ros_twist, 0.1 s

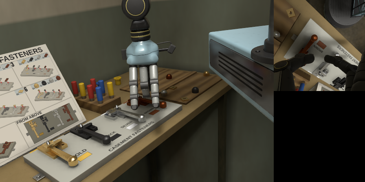R 428 357 86, -2 -2 -100, -99 14 1, 26, tips 0 -26 158, 30 125 157, 0 24 161, -30 124 157. Base. Camera -372 403 401, 94 -1 -35, -6 -99 -11

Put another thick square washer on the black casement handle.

twist: {linear: {x: 0.145, y: -0.231, z: -0.003}, angular: {x: 0.05, y: 0.02, z: 0.56}}
gripper: {position: 0.026}
thumb: {thumb_x: 0.000, thumb_y: 0.000, thumb_z: 0.000}
index: {index_x: 0.000, index_y: 0.000, index_z: 0.000}
middle: {middle_x: 0.000, middle_y: 0.000, middle_z: 0.000}
ring: {ring_x: 0.000, ring_y: 0.000, ring_z: 0.000}
cmd_vel: {linear: {x: 0.000, y: 0.000}, angular: {z: 0.00}}
